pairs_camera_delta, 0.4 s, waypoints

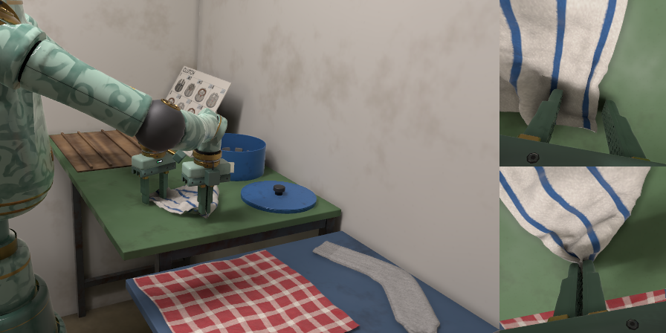R -113 104 1230, -8 94 33, 87 -10 49, 3. L -257 80 1332, -6 94 34, -68 21 -70, 46. Base. Camera 537, 7 -94 -32

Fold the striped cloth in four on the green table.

R: position x=+0 y=+0 z=+0 rotation rx=-0.1 ry=+0.6 rz=+0.1 grip=-3 | L: position x=+6 y=+4 z=+8 rotation rx=+0.0 ry=+0.1 rz=-0.2 grip=-21
